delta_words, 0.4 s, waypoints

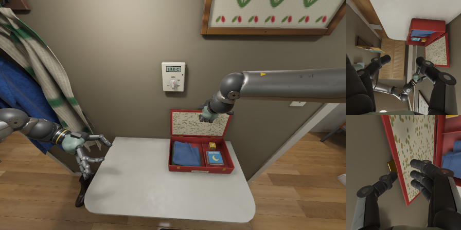R 178 392 493, 4 73 68, -15 68 -72, 24, tips 0 -21 144, 23 22 146, 0 21 146, -23 22 146. L -300 445 286, 82 57 -3, 5 -1 100, 49, tips 0 34 145, 23 -103 129, 0 -32 147, -23 -102 129. Base. Camera 723, 0 64 77, 100 0 0

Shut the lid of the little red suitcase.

R left 6 away 34 tipaway 2 ccw 4 tipright 4 close 1t500499500i500499500m500499500r500499500 L right 0 open 1t500500500i500500500m500500500r500500500 B500500500
